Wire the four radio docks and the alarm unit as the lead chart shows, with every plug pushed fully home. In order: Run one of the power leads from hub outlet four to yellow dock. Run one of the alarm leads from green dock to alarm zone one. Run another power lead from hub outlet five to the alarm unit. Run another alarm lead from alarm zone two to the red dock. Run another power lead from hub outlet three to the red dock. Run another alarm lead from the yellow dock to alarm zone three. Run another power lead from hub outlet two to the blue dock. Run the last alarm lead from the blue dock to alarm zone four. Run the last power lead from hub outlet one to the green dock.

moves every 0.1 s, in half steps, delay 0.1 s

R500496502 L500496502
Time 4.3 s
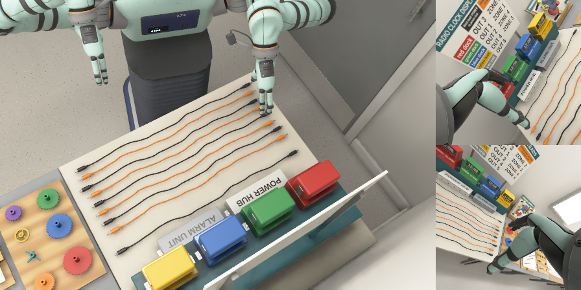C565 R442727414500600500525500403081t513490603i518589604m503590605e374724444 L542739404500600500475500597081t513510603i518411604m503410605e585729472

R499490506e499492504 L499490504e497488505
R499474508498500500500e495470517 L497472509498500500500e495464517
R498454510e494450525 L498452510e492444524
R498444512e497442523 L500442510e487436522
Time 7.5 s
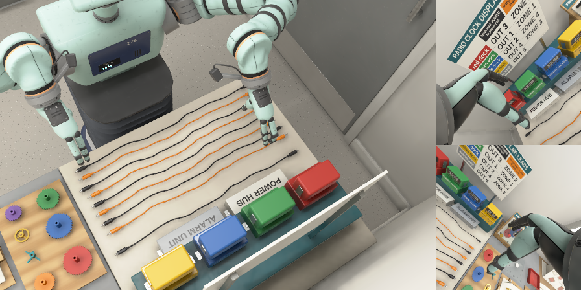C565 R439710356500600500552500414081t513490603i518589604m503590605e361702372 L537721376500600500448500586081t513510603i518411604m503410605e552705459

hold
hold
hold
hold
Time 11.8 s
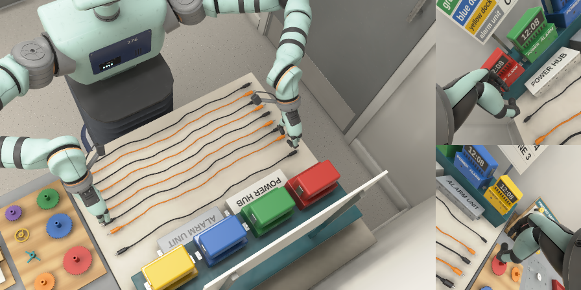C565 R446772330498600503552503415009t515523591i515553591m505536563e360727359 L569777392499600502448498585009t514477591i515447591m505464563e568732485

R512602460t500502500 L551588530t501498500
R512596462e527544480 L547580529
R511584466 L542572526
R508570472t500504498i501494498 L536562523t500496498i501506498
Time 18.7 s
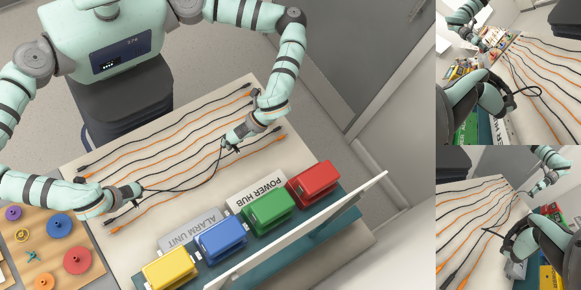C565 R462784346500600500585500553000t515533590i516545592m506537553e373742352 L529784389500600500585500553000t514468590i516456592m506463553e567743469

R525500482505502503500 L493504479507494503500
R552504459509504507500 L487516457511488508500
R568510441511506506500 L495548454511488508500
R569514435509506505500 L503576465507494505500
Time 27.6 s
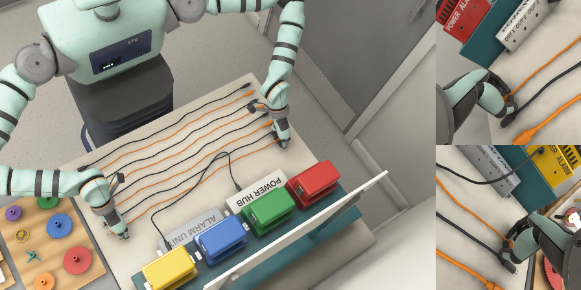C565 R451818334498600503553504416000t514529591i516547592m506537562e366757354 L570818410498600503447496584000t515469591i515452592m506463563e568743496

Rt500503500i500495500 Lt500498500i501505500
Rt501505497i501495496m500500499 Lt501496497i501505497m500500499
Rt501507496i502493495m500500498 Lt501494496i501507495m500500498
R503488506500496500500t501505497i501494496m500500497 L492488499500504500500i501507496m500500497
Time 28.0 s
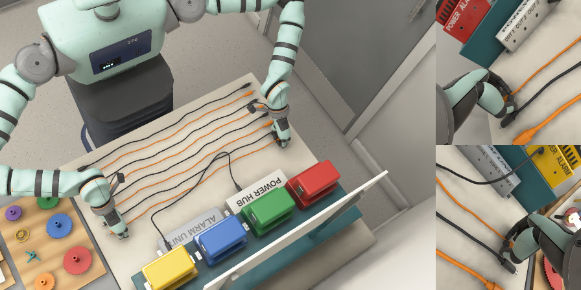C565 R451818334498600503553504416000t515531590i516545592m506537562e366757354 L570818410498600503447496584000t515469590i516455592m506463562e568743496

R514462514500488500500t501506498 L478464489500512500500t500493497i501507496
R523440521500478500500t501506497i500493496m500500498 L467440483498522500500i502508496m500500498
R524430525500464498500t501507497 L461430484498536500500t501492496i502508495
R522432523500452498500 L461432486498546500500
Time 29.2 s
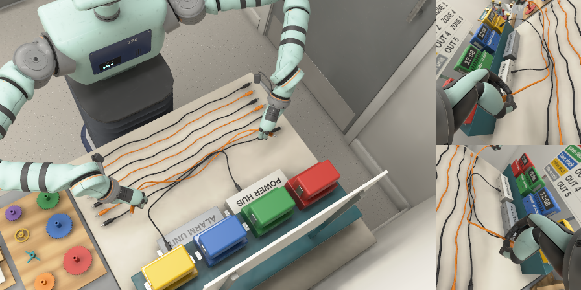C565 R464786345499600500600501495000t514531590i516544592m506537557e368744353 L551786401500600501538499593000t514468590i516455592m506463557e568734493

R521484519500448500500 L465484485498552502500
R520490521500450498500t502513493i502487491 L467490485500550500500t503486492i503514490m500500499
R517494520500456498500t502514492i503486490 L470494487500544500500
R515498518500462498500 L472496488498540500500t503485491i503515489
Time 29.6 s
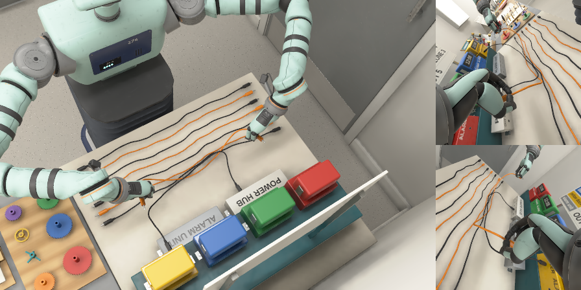C565 R469784350499600500594501535000t514532590i516544592m506537556e376747351 L543784397500600500572500570000t514467590i516455592m506463556e569737485

R513498516500468500500t502515491i503485489m500500499 L474498492498534500500
R510498513500474500500 L479498493500526500500t504484490i504516488m500500499
R507496509500480500500t503516491i504484488 L485496494500518500500
R503498508500486500500 L490496498500514500500t504483489i504517487
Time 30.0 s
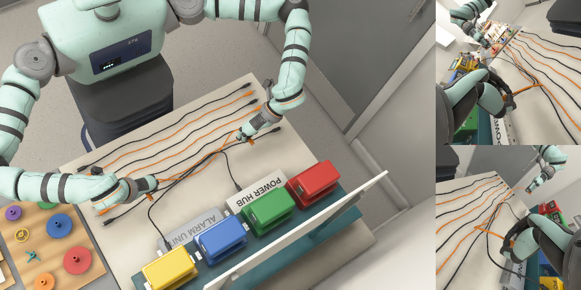C565 R471784352500600500586500551000t514532590i516544592m506537556e382749350 L540784395500600500583500556000t513467590i516455592m506463555e569740479

R501498504t503517490i504483487m500500499
Lt504482488i504518486m500499499
Rt503518488i504482485
Lt504481487i504519485
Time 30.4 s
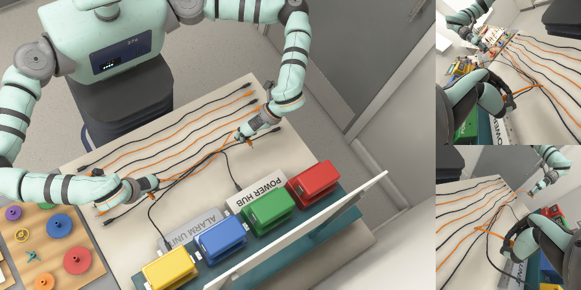C565 R472784352500600500585500553000t514532590i516544593m506537555e382749350 L539784395500600500585500553000t513467590i516455592m506462554e569740478

Rt504519487i505481484m500500499 L498498500
Lt505480486i505520483m500500499
Rt504520486i505480483
Lt505479485i505520482
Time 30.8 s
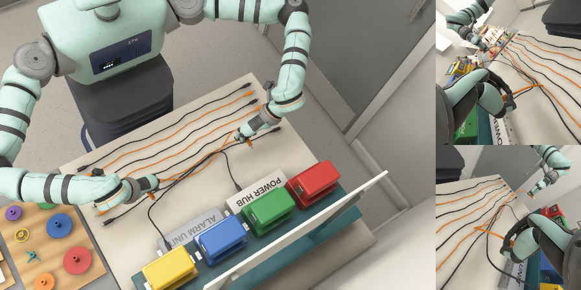C565 R472784352500600500585500553000t514532590i516544592m506537554e382750350 L539784395500600500584500554000t513467590i516455592m506462554e569740477

hold
Rt504521485i505479482m500501499
R509498507 L493496491500498500500
R537498516504502501500 L480498465502494502500
R565502526507506503500 L470500438505490505500e489504431
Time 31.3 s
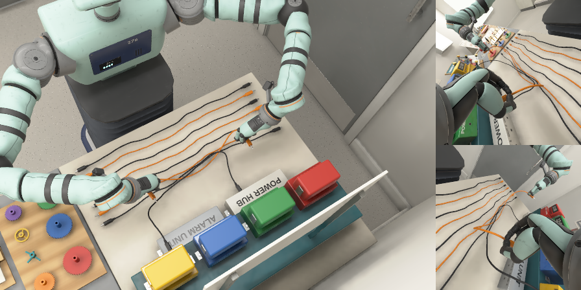C565 R475784354499600501585500553000t514532590i516544593m506538553e386750349 L537784391499600501583500555000t513467590i516455592m506462553e568741474

R584504531509510505500 L463502417507486507500
R586518531509510505500 L461504409507484505500
R572548523507508503500 L467506408505486503500
R550572510 L483508416503488504500
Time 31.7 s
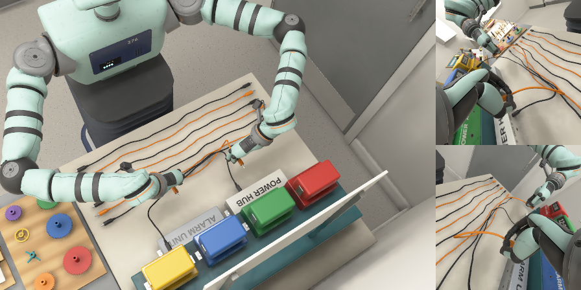C565 R492788359496600508588500548000t514532590i516544593m506538553e403753350 L531785375495600506578500563000t513467590i516455592m506462553e563742454

R524586498500502500500 L505512428
R511586490 L518516445
R508576489 L520512460
R508560487 L516508475
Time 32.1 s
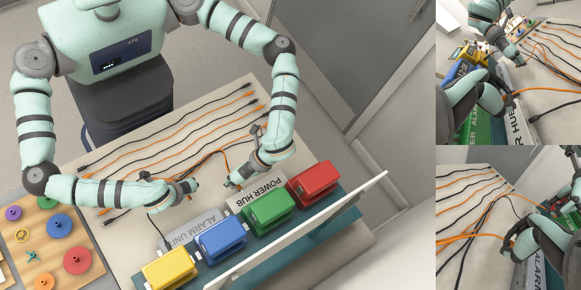C565 R497807358495599509588500547000t514532590i516544593m506538553e409764352 L532789360493599508576500565000t513467590i516455592m506462553e556746443

R509540482 L506502489
R508522485
R503508493 L498496502
R500500500
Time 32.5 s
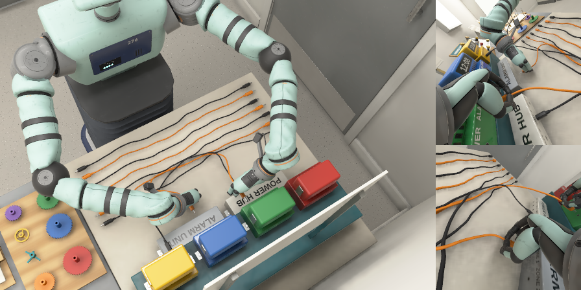C565 R499815354495599509588500547000t514532590i516544593m506538553e411768354 L534790358493600507576501566000t513467590i516455592m506462553e555747441

hold
hold
hold
R501496496 L501498496
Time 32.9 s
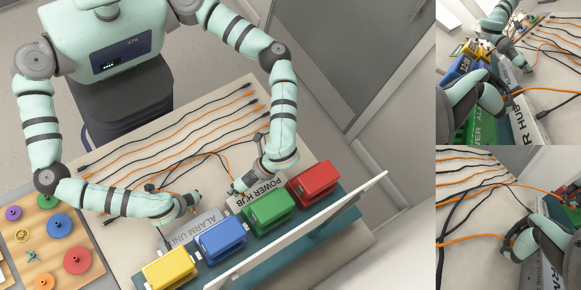C565 R500815354495600509588500547000t514532590i516544593m506538553e411768354 L534790358493600507575501566000t513467590i516455592m506462553e555747441

R505496491500498500500 L505496491
R507496491 L505496491
R505496493 L505496493
R503496495 L503496495
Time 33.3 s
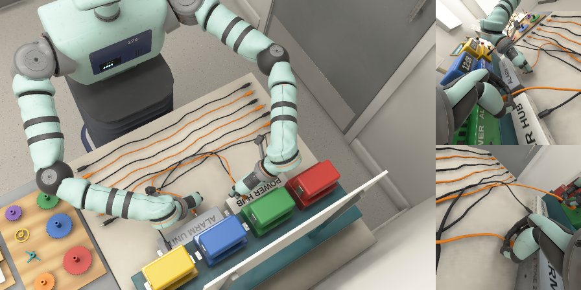C565 R501815352495599509588500547000t514532590i516544593m506538553e414768355 L535790356493600507575501566000t513467590i516455592m506462553e553747439

R501496496 L501496496
R501494496 L502496498
R502494498 L502494498
R502496498 L502494498
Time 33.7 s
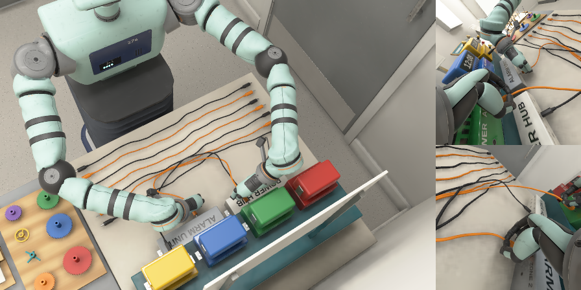C565 R502815351495600509588500547000t514532591i516544593m506538553e415767355 L536790354493600507576501566000t514467590i516456592m506462553e552747437

hold
hold
R503494495495500497500 L501494496497500496500
R505490491491500495500 L505492491495500493500
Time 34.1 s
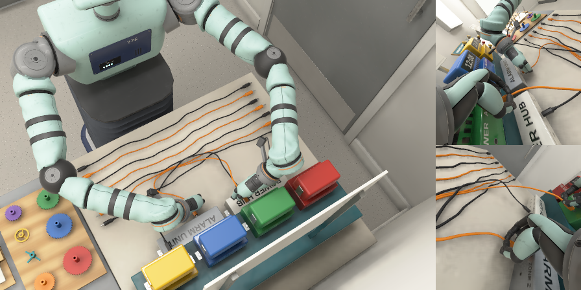C565 R502815351495600508588500547000t515532591i516543593m506538553e415767355 L536789354494600506575501566000t514467590i516456592m506462553e552747437

R508488487491500495500e506488499 L508490487493500493500
R510490484491500495500 L510492486491500493500
R509494482493500495500 L512494484493500493500
R509496482495500497500 L512496484495500495500
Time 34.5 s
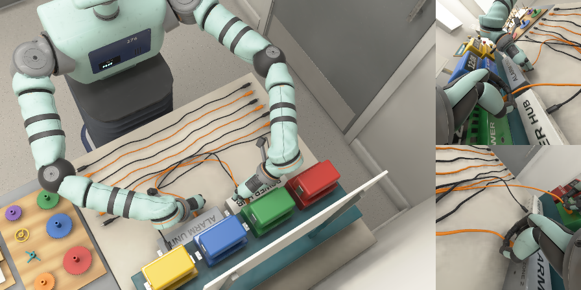C565 R503813349499600501588500548000t516532591i516544593m506538553e415766355 L537788352499600501576500565000t515467590i516455593m506462553e551747436

R508498485496500499500 L510498484
R504496489 L507496491
R503496493 L505496495
R500496498 L502496500
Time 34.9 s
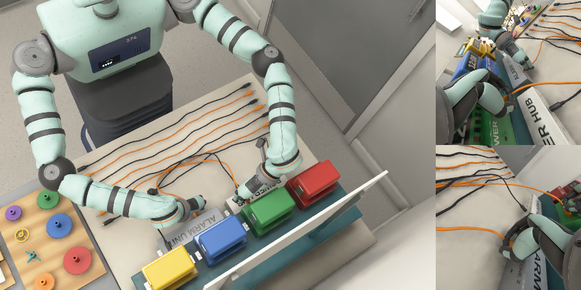C565 R503814348500600499588501548000t516532591i516544593m506538553e415766355 L538788352500600500576500565000t516468590i516455593m506462553e551747436

hold
R500496498
L502494500
hold
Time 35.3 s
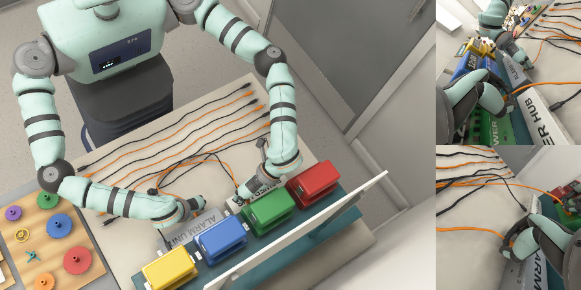C565 R503814348500600500588501548000t516532591i516544593m506538553e415766354 L538789352500600500576500565000t516468590i516455593m506462553e552747437

hold
R500496500t502520486i504481483 L500494500t502481487i504519484
R498496502t500511493i502491491m499499504 L498494502t501490494i502509492m499501503
Rt499498499i499504498m499499507 Lt500502499i500496498m499500505
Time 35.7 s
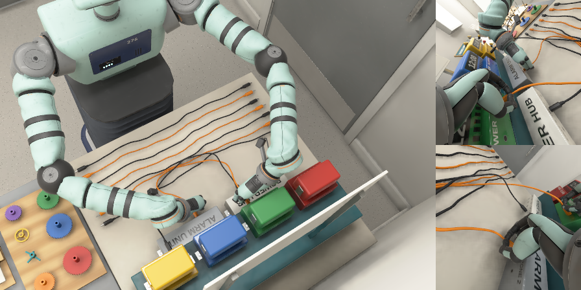C565 R503814348500600500588501548000t515532590i516544592m505537555e414766354 L538789352500600500576500565000t515468590i516455592m505463555e552746438

Rt499494500i499509499m499501506 Lt500507500i499492499m500502507
Rt499493500i498509499m500500502 Lt500507500i499491499m500502504
R497492505i499507500m500500502 L497494507t499506501i499494500m500501503
R492470511500502500500t500498500i500502500 L487476518500498500500t499502500i499498500m500499502
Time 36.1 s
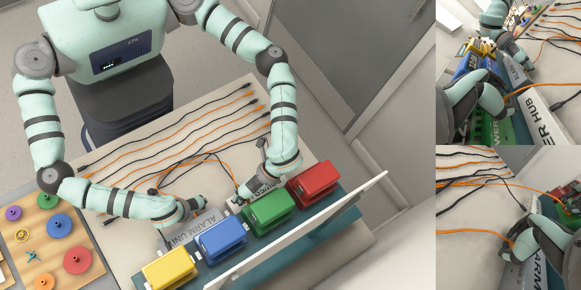C565 R503813348500600500588500548007t514526590i515553591m505537559e414765354 L538788352500600500576500565006t515474590i515446591m505465560e553746438

R485442521500506500500m500500502 L475460536500496500500m500499502
R472424541500512500500 L459466563500490500500t500499500
R458420555500520500500m500500501 L443482588500486502500
R444434543502532502500 L441494602500482502500i500501500
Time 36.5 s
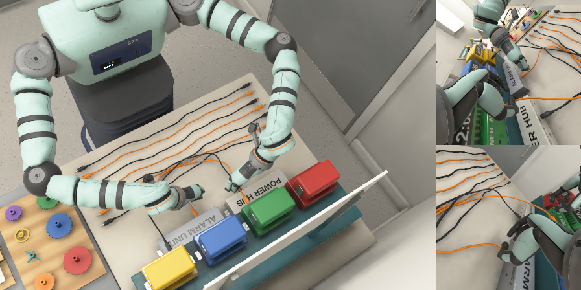C565 R498799356500600499592500539008t515525590i515554591m505537561e405757350 L530782364501600499571500571007t514474590i515446591m505464562e561741451

R432456519502542502500m500500501 L456502604502476502500
R426478495502546502500 L496510594504466501500
R424496478502548502500 L539518581504456501500
R425504471502548502500 L562522573502450502500
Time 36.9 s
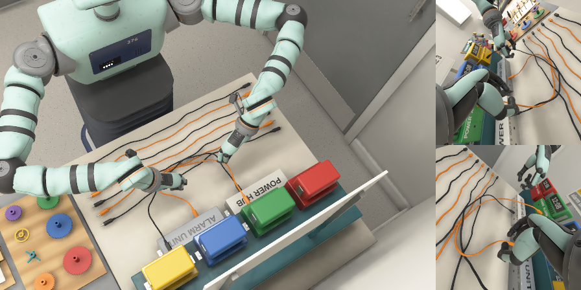C565 R480794355499600500600501501007t515525590i515553591m505537562e387749349 L531786386501600500546499589006t515474590i515447591m505464562e567736472

R425504471502548502500 L567524568502450502500
R425504471500548502500 L567522568502452502500
R425504471500548502500 L567522568502450502500
R425502473500548502500 L567522568504450499500
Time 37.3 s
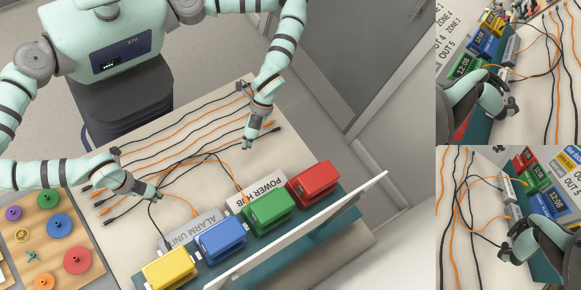C565 R466795350499600501595501469007t515525590i515553591m505537562e370745352 L545790399499600501514499599006t515474590i515447591m505464562e568733492

R425504471501550504500 L567522566504452499500
R429508471503548504500 L567524564502452500500
R433512470502546502500 L566526562502452500500
R441520471500544502500 L561528553502456498500
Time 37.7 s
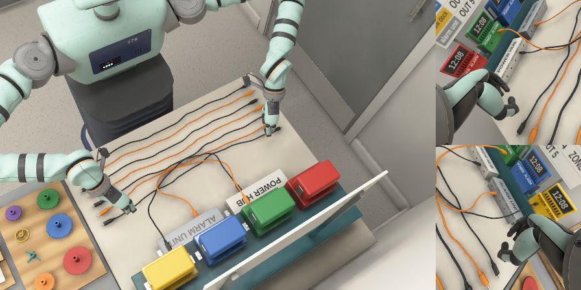C565 R450797343498600503578503437007t515525590i515553591m505537562e359742357 L560796413498600502477497597006t515474590i515447591m505464562e565731506

R449528474500538502500 L553532542502460498500
R460528478498532502500 L543532532502466500500
R469526481498526502500 L537528527502472500500
R475520486500520502500 L527520520502480498500
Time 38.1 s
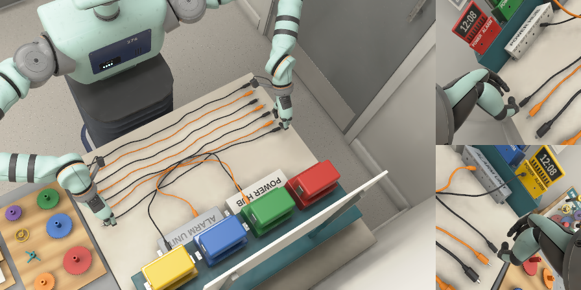C565 R441804338498600503559503419007t515525590i515553591m505537562e355743359 L570804421497600503452496588006t515474590i515447591m505464562e563731509

R482512491500514500500 L519514515502486498500
R489504496 L509506509500492500500
R496500501500502500500
R498498502
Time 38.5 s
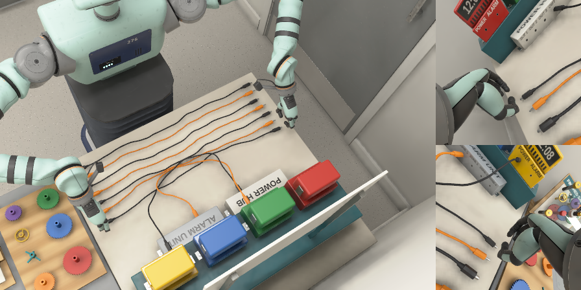C565 R439806337498600503554504416007t515525590i515553591m505537562e354743360 L573806423498600503446496584006t515474590i515447591m505464562e563732510

hold
hold
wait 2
R516512510e522510488 L482512489500508500500
R531530517500502500500e537524480 L468528477500514500500
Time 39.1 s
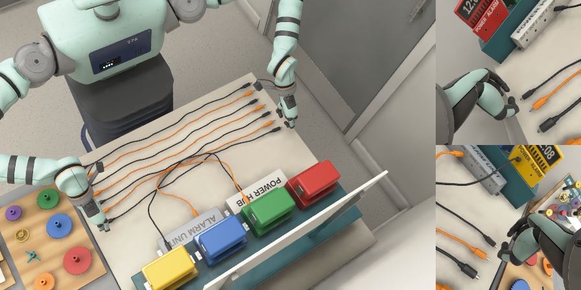C565 R441808338498600503554504416007t515525590i515553591m505537562e356744359 L571808421498600503450496586006t515474590i515447591m505464562e564732509

R531538515 L468536475500516500500
R522538511 L475538480500512500500
R509532507 L484532490500506498500
R501526504 L491524497
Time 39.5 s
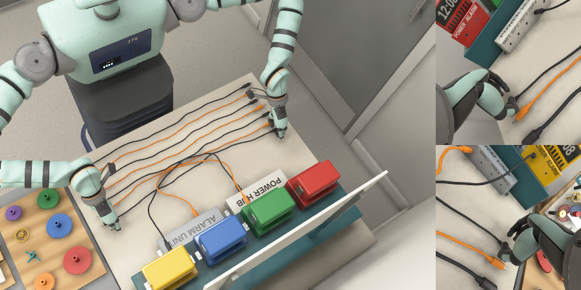C565 R446816339498600504553504415007t515525590i515553591m505537562e361751356 L567816417498600503456496590006t515474590i515447591m505464562e567738503

R500516500 L498514498
R503506493 L503504495
R503500495 L503502493
L501502494
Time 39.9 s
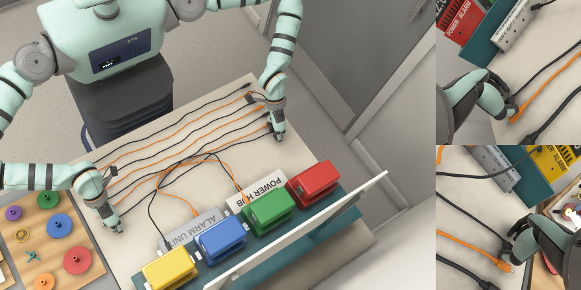C565 R446818339498600503553504415007t515525590i515553591m505537562e362752356 L567818416499600503456496590006t514474590i515447591m505464562e567740501

hold
hold
L500500502
Lt501501501
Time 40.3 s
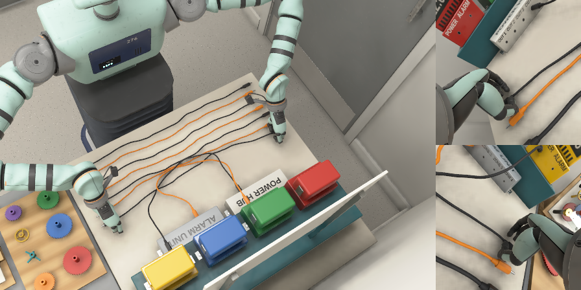C565 R446818339498600503553504415007t515525590i515553591m505537562e362753356 L567818415498600504456496590006t514474590i515447591m505464562e567740501

hold
hold
L500496500
L500494498
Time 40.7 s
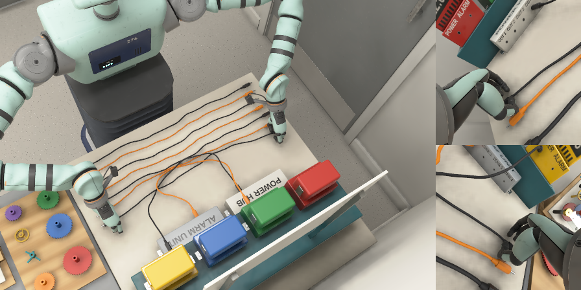C565 R446818339498600503553504415007t515525590i515553591m505537562e362753356 L567818415498600504456496590007t515474591i515447591m505464562e567740501

L501494496
L503498495
L501500496
L499500496
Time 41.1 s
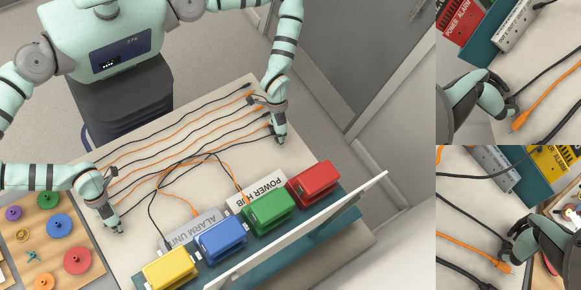C565 R446818339498600503553504415007t515525590i515553591m505537562e362752356 L568818414499600503456496590007t515475591i515447591m505464562e568740500

hold
L500498500
hold
hold
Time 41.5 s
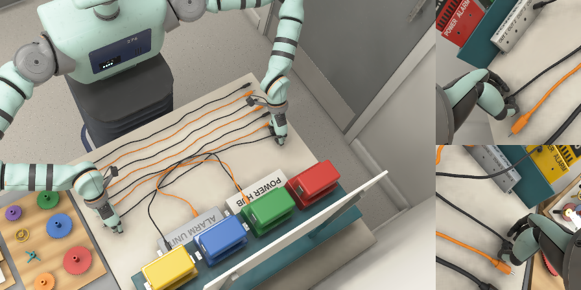C565 R446818339498600503553504415007t515525590i515553591m505537562e362752356 L568819413499600503456497590007t515475591i515447591m505464562e568741499

hold
hold
Rt500503500i500497500 Lt499497499i500503500
Rt500504500i500495500 Lt500495499i501505500
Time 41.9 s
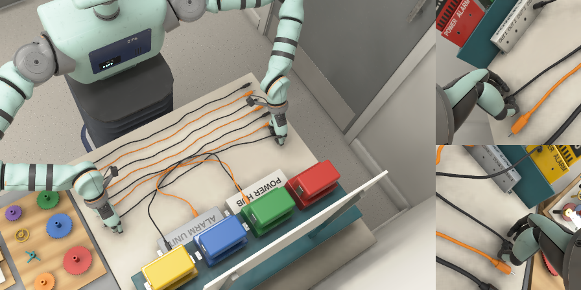C565 R446818339498600503553504415007t515526590i515553591m505537562e362752356 L568819413499600503456497590006t515474591i515447591m505464562e568741499

hold
Ri501495500 Lt500497500i500505500
Rt500502500i501495500 Lt500498500i500505500
Rt500502500i501495500 Lt500498500i501505500
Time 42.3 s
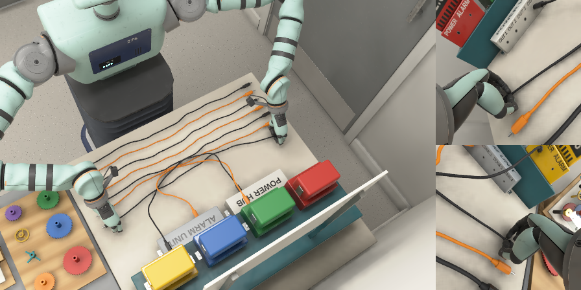C565 R446818339498600503553504415000t515530590i516546592m505537562e362752356 L568818413499600503456497590000t515470590i515454592m505464562e568741499

Rt500503500i500495500 Lt500502500i500501500
Rt500503498i500496498 Lt501493496i502508495m500500499
Rt501511494i502490493m500500498 Lt502484490i503514489m500500497
R498498500t503517489i504485487m500500497 Lt503479486i503518485
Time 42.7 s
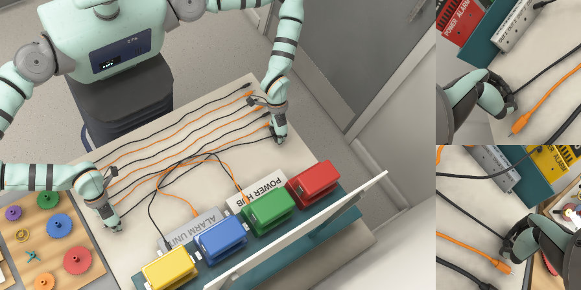C565 R446818339498600503553504415000t515530590i516545592m505537562e362752356 L568819413499600503456497590000t515469589i518455591m505464561e568741499

R502492502t503520487i504482485 L494490501500502500500i503519484m500500497
R516468512500492500500m500500497 L483468493500508500500t504480487m500500497
R527444520500480500500t503519488i504481485 L472446486500518500500
R532432521500466500500m500500497 L467436483498532500500m500500497
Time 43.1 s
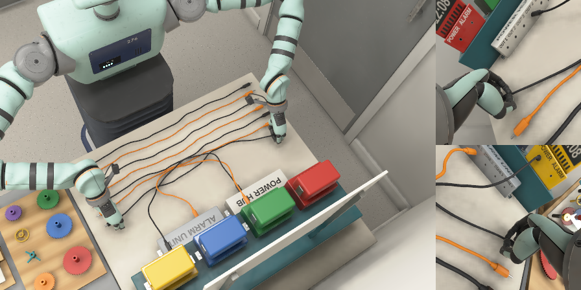C565 R450812340498600503559504419000t515532589i516544592m505537558e364750355 L565813412499600503462497593000t514467589i516455592m505464557e567738500

R532430521500454498500t503520487i504480484 L467432481498542500500
R527436518500448498500i505480483m500500498 L471434482498546502500
R525442514500448498500t504521486m500500498 L474440486500548502500i505520484m500500498
R525444514500448498500i505479482m500500498 L475442486498550500500
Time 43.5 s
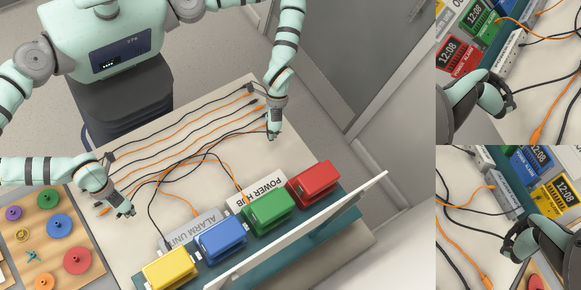C565 R456799344497600502584503446000t514533590i516544592m505537555e364743355 L559799408500600503495497600000t514467589i516455592m505464555e566733500

R525446514500448498500 L477444485498550500500
R523448515500448498500m500501498 L477446485498550502500t504480486i505520483m500499499
R525452514502448498500 L475452486498548502500e502492473
R527462516502448498500e527498490 L473462484498548500500e505498467
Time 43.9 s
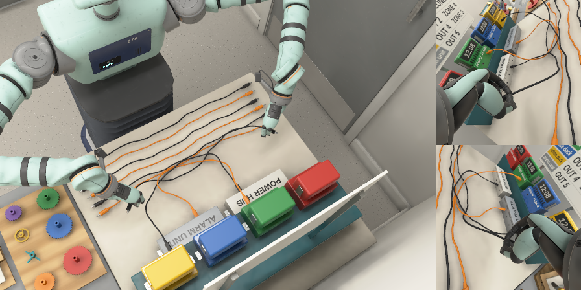C565 R463787348498600501599502488000t514533590i516544592m505538553e366740354 L553787404500600501536499593000t513467590i516456592m505463553e567731497

R527474518500448498500 L473472482500550500500
R527480518500448498500 L473482482500548500500
R527490518500450498500 L471490484498546500500
R527496516500454498500 L474494486498542500500
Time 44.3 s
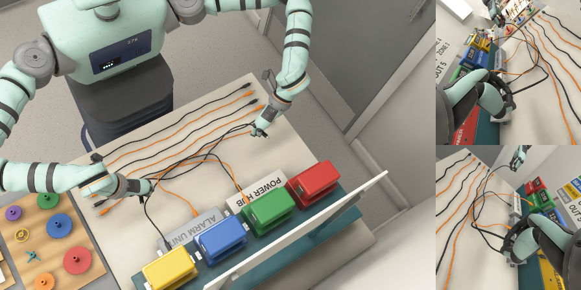C565 R469784351499600500597500526000t514533590i516544592m505538553e374742351 L547784400500600500567500574000t513467590i516456592m505463553e568734489

R523498517500458500500 L476496488500536500500
R519498515500466500500 L480496489500530500500
R516496512500472498500 L482498491498526500500
R511496508500478498500 L485498494498520500500
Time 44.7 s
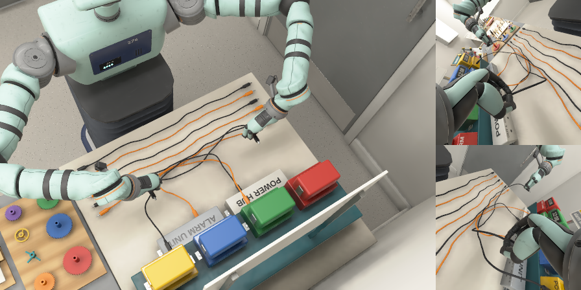C565 R474784353500600500587500549000t514533590i516544593m505538553e382746350 L543784397500600499582500557000t513467590i516456592m505463553e568737482

R507498507500486498500 L490496498500512500500
R503498506498494500500 L494496499500506500500
hold
R496498501500500500500
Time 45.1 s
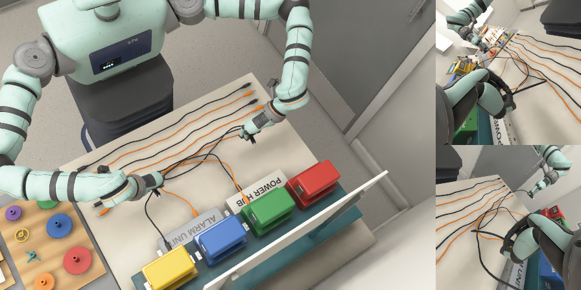C565 R475784354500600500585500553000t514533590i516544593m505538553e385746349 L542784397500600499585500553000t513467590i516456592m505463553e568737480

R496498501
hold
hold
hold
